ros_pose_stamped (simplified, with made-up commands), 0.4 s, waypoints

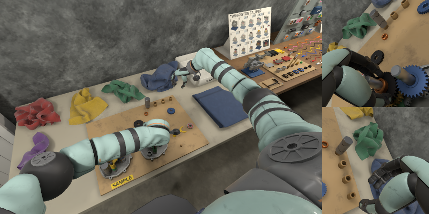R 565 -429 162, 0 0 -100, 85 53 0, 28, tips 13 19 104, 20 60 105, 6 60 105. L 409 -183 87, 0 0 -100, -100 2 0, 28, tips 12 -17 104, 20 -58 106, 5 -59 105. Base. Camera 77 -42 688, 57 -33 -75, -49 -87 1
right_pose: {position: {x: 0.5653, y: -0.4286, z: 0.1619}, orientation: {x: -0.487, y: -0.874, z: 0.001, w: 0.001}}
right_gripper: {position: 0.0283}
right_thumb: {thumb_x: 0.0126, thumb_y: 0.0189, thumb_z: 0.1044}
right_index: {index_x: 0.0199, index_y: 0.0598, index_z: 0.1052}
right_middle: {middle_x: 0.0055, middle_y: 0.0599, middle_z: 0.1051}
left_pose: {position: {x: 0.4093, y: -0.1831, z: 0.0869}, orientation: {x: -0.701, y: 0.714, z: -0.001, w: 0.000}}
left_gripper: {position: 0.0280}
left_thumb: {thumb_x: 0.0124, thumb_y: -0.0175, thumb_z: 0.1042}
left_index: {index_x: 0.0205, index_y: -0.0577, index_z: 0.1060}
left_middle: {middle_x: 0.0051, middle_y: -0.0585, middle_z: 0.1050}
base: {forward: 0.0000, left: 0.0000, turn_left: 0.000}

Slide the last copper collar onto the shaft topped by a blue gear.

right_pose: {position: {x: 0.5745, y: -0.3483, z: 0.1643}, orientation: {x: -0.487, y: -0.874, z: 0.001, w: 0.001}}
right_gripper: {position: 0.0277}
right_thumb: {thumb_x: 0.0127, thumb_y: 0.0186, thumb_z: 0.1044}
right_index: {index_x: 0.0199, index_y: 0.0594, index_z: 0.1052}
right_middle: {middle_x: 0.0055, middle_y: 0.0595, middle_z: 0.1051}
left_pose: {position: {x: 0.4155, y: -0.1711, z: 0.1358}, orientation: {x: -0.697, y: 0.717, z: -0.001, w: 0.000}}
left_gripper: {position: 0.0389}
left_thumb: {thumb_x: 0.0124, thumb_y: -0.0135, thumb_z: 0.1042}
left_index: {index_x: 0.0202, index_y: -0.0647, index_z: 0.1051}
left_middle: {middle_x: 0.0051, middle_y: -0.0645, middle_z: 0.1050}
base: {forward: 0.0002, left: -0.0001, turn_left: 0.000}
